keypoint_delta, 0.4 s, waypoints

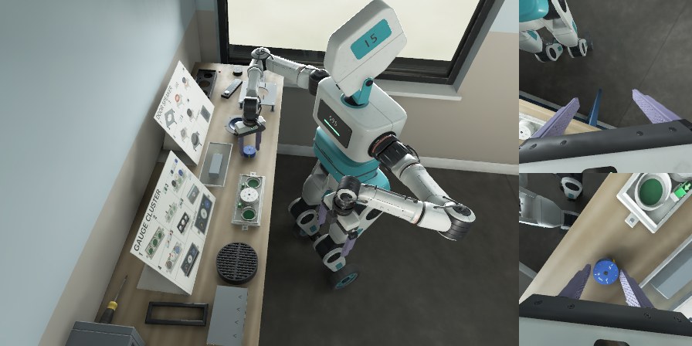R -13 1200 1197, -1 100 0, -90 -1 -44, 70. L 279 1074 663, 0 100 0, 45 0 -89, 128. Base. Camera 1225, 2 75 66, 100 -3 0

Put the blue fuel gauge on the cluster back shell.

R500500500484500492516500508 B500500500
